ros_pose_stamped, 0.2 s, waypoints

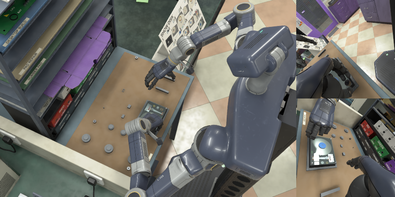R 398 -152 985, 0 0 -100, 65 76 0, 96, tips 15 -18 120, 21 110 122, 4 112 122, -12 113 119, -27 106 101. L 332 67 931, -1 1 -100, 23 97 1, 22, tips 14 -28 124, 24 -66 126, 6 -65 125, -10 -40 64, -22 -40 59. Base. Camera 129 654 2359, 18 -45 -88, -91 -42 3
right_pose: {position: {x: 0.3977, y: -0.1515, z: 0.9850}, orientation: {x: -0.343, y: -0.939, z: -0.001, w: 0.001}}
right_gripper: {position: 0.0960}
right_thumb: {thumb_x: 0.0151, thumb_y: -0.0175, thumb_z: 0.1201}
right_index: {index_x: 0.0205, index_y: 0.1105, index_z: 0.1222}
right_middle: {middle_x: 0.0039, middle_y: 0.1125, middle_z: 0.1219}
right_ring: {ring_x: -0.0125, ring_y: 0.1127, ring_z: 0.1186}
right_little: {little_x: -0.0271, little_y: 0.1057, little_z: 0.1012}
left_pose: {position: {x: 0.3317, y: 0.0674, z: 0.9310}, orientation: {x: -0.116, y: -0.993, z: -0.003, w: 0.003}}
left_gripper: {position: 0.0224}
left_thumb: {thumb_x: 0.0145, thumb_y: -0.0280, thumb_z: 0.1242}
left_index: {index_x: 0.0239, index_y: -0.0656, index_z: 0.1256}
left_middle: {middle_x: 0.0061, middle_y: -0.0653, middle_z: 0.1252}
left_ring: {ring_x: -0.0100, ring_y: -0.0404, ring_z: 0.0643}
left_little: {little_x: -0.0217, little_y: -0.0395, little_z: 0.0587}
base: {forward: 0.0000, left: 0.0000, turn_left: 0.000}

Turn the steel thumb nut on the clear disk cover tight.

right_pose: {position: {x: 0.3979, y: -0.1517, z: 0.9849}, orientation: {x: -0.343, y: -0.939, z: -0.001, w: 0.001}}
right_thumb: {thumb_x: 0.0152, thumb_y: -0.0176, thumb_z: 0.1201}
right_index: {index_x: 0.0207, index_y: 0.1144, index_z: 0.1198}
right_middle: {middle_x: 0.0040, middle_y: 0.1125, middle_z: 0.1218}
right_little: {little_x: -0.0272, little_y: 0.1076, little_z: 0.0993}
left_pose: {position: {x: 0.3313, y: 0.0668, z: 0.9312}, orientation: {x: 0.046, y: -0.999, z: -0.003, w: 0.004}}
left_gripper: {position: 0.0218}
left_thumb: {thumb_x: 0.0146, thumb_y: -0.0289, thumb_z: 0.1243}
left_index: {index_x: 0.0237, index_y: -0.0662, index_z: 0.1257}
left_middle: {middle_x: 0.0061, middle_y: -0.0654, middle_z: 0.1252}
left_ring: {ring_x: -0.0100, ring_y: -0.0404, ring_z: 0.0655}
left_little: {little_x: -0.0214, little_y: -0.0395, little_z: 0.0589}
base: {forward: 0.0000, left: 0.0001, turn_left: 0.000}
